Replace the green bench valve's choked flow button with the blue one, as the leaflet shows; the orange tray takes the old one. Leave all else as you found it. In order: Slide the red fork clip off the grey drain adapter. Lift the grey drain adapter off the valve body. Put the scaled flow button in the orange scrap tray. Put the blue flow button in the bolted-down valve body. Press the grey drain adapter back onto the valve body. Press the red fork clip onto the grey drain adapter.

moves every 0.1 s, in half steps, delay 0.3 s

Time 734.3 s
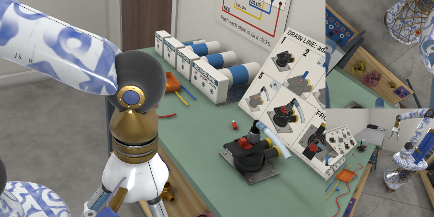C533 R496613349500600500433500574142t500418647i571541647m429541647e419527353

hold
B502503498
B508510494
B515519488
B522527481
B529535476
B535542472
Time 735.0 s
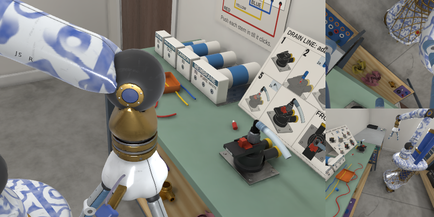C533 R496613351500600501434499575142t500418647i571541647m429541647e418527356

B539547468
B542550465
B543550465
B543550466
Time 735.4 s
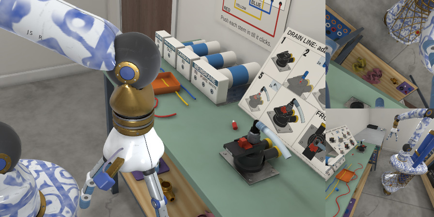C533 R495613365500600501440499580142t500418647i571541647m429541647e417527374

B539547469
B535543471
B530536475
B524529480
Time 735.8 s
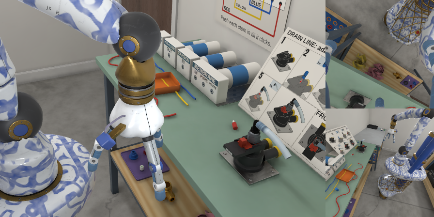C533 R495613385500600500448500585142t500418647i571541647m429541647e419527401

B516520487
B509511493
hold
hold
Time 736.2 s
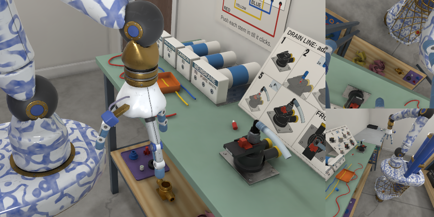C533 R496613398500600500454500589142t500418647i571541647m429541647e421527421

hold
hold
hold
hold
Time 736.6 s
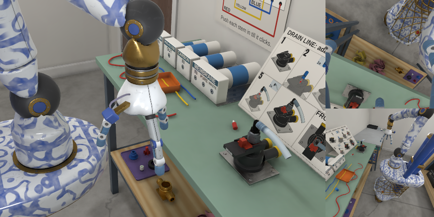C533 R496613400500600500455500589142t500418647i571541647m429541647e422527425

R505502503500504500500t500503500i497499500m503499500
R513504509503510499500t500509500i493496500m507496500
R525506516504520498500t500512500i490494500m510494500
R535508523504528498500t500510500i491494500m509494500
R541512529506534499500t500507500i491495500m509495500
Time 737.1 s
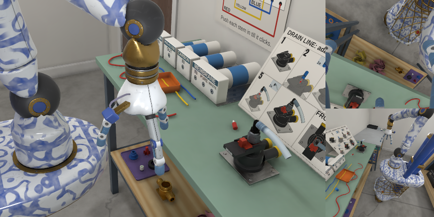C533 R497614400500600501456499590142t500420647i569540647m431540647e424527425

R544512531507536497500t500505500i491495500m509495500
R544512531507536497500t500505500i491495500m509495500
R542512530507536497500t500506500i491495500m509495500
R544514531508536496500t500507500i491495500m509495500
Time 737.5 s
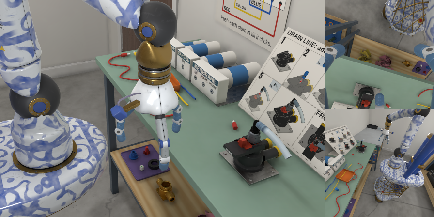C533 R504616405501600504477496597115t500433647i556533647m444533647e432526429

R544512531508536496500t500508500i491495500m509495500
R544512531507536497500t500508500i490494500m510494500
R544512531507536497500t500508500i490494500m510494500
R544512531507536497500t500508500i490494500m510494500
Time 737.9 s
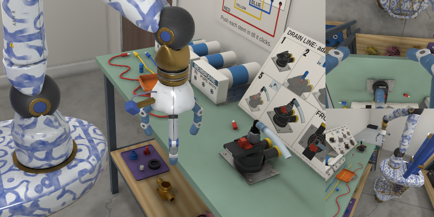C533 R514619412505600508504492600093t500441647i545526647m455526647e441526434

R544512531508536496500t500508500i489494500m511494500
R544512531508536496500t500511499i489494499m511494499
R542512530507536497500t500512499i489494499m511494499
R542512530507536497500t500512500i495497500m505497500
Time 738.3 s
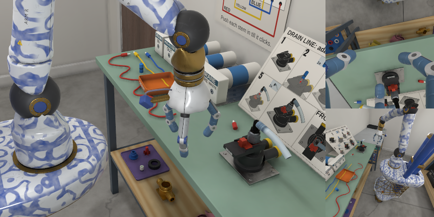C533 R523621419509599511530487594068t500452647i534519647m466519647e448527438

R544514531507536497500t500512500i496497500m504497500
R544512531507536497500t500511500
R544512531508536496500t500505498i491495497m509495497
R543512533508538496500t500501500i499500500m501500500
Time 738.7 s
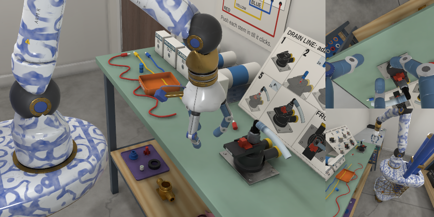C533 R533624426513598513554482582042t500466647i523514647m477514647e455529442

R541512532507536497500t500503500i497498499m503498499
R542512530505534496500t500511497i489493495m511493495
R537512527505532496500t500502501i502501501m498501501
R527506520504524498500
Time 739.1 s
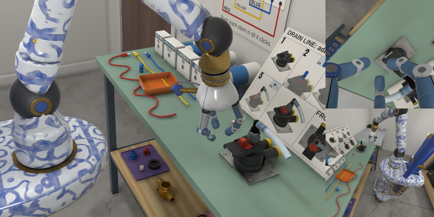C533 R541626432518597513572478566029t500474646i518510645m482510645e460531446

R517504514504514498500
R508502505
R503500499501502498500t500499500
hold
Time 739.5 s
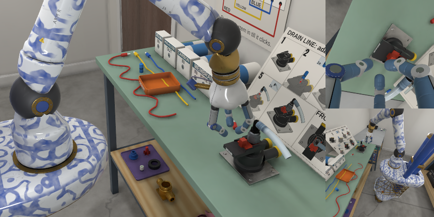C533 R549629438522597512584475547025t500478646i517510646m483510646e464533450

hold
R513512509e516510515
R527526518500502500500
R538544525
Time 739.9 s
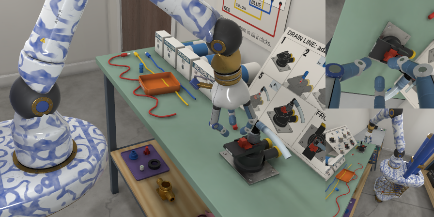C533 R550629438523597512586474545031t500476647i520512647m480511647e465534451

R541552525500502500500
R531550518500502500500
R518540512
R505522503
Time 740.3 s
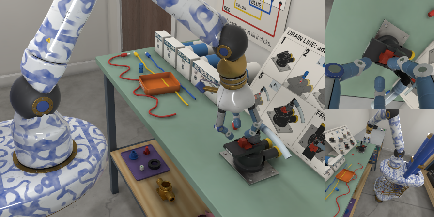C533 R556636442523597512586474544031t500476647i520512647m480512647e474539456

hold
hold
Rt500503500i498499500m503499500
Rt500505500i496498500m504498500
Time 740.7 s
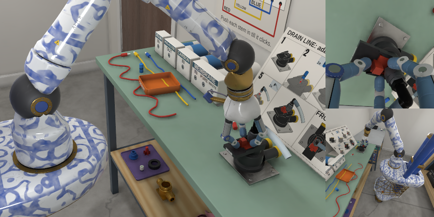C533 R560642444523597512587474543031t500476647i520512647m480511647e478542457

Rt500505500i496498500m505498500
Rt500505500i496497500m504497500
Rt500501500i496497500m504497500
Rt500499500i495497500m505497500
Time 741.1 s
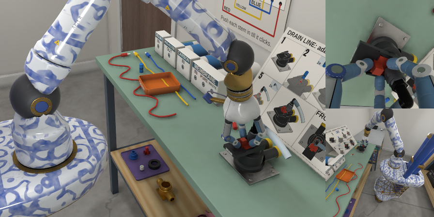C533 R560643444523597512586474543025t500480647i518510647m482510647e477542457

R502500501i495498500m505497500
Ri495498500m503499500
Rt500504499i497498498m504498498
Rt500509496i491495494m510495494
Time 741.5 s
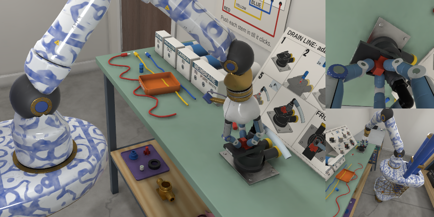C533 R560643444523597512586474543017t500480647i513507647m487507647e477542457

Rt500513494i486492491m515492490
Rt500510496i489494494m512493493
hold
Rm511493494
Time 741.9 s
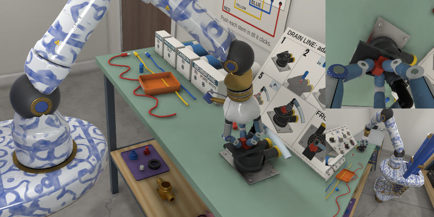C533 R560643444523597512586474543014t500482646i512506646m488506647e478542457

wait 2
R493498496
R484498492
R476498489
R474500488
R477500487
R481500490
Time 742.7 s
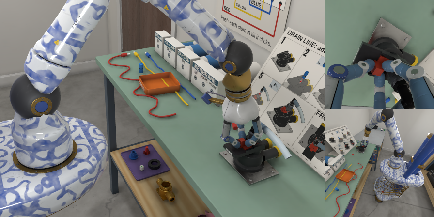C533 R558643443523597512586474543014t500482646i511507646m488507647e476540456

R487500494
hold
hold
hold
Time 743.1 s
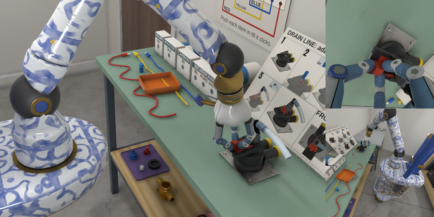C533 R553643441523597512586474543014t500482646i511507646m489507647e473539454

Rt500504498i495496497m506496497
Rt500501500i499500500m501500500
Rt500499500i501501500m499500500
Rt500499500i501501500m499501500
Rt500498499i502501499m498501499
Rt500497500i502501500m498501500
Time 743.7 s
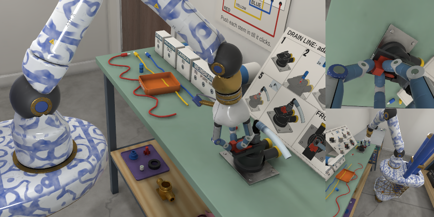C533 R553643441523597512586474543015t500482647i512507647m488507647e473538454

Rt500495500i505503500m494503500
Rt500498500
Rt500501500i504502500
hold
